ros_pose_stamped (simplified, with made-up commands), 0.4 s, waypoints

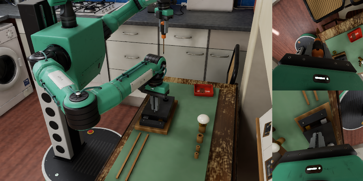R 520 -137 840, 0 1 -100, -98 18 0, 7. L 422 367 1022, 1 -1 -100, 81 -59 1, 31. Base. Camera 786 -1013 1469, -32 80 -51, 94 35 -5
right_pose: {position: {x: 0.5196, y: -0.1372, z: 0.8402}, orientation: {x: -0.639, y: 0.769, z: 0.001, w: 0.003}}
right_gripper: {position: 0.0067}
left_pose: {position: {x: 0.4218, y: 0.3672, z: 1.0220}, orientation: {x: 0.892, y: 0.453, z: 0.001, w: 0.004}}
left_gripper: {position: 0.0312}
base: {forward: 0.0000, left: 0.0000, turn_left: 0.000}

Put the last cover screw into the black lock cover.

right_pose: {position: {x: 0.5198, y: -0.1385, z: 0.8306}, orientation: {x: -0.638, y: 0.770, z: 0.001, w: 0.003}}
right_gripper: {position: 0.0000}
left_pose: {position: {x: 0.4219, y: 0.3673, z: 1.0222}, orientation: {x: 0.892, y: 0.453, z: 0.002, w: 0.003}}
left_gripper: {position: 0.0000}
base: {forward: 0.0002, left: -0.0002, turn_left: -0.001}
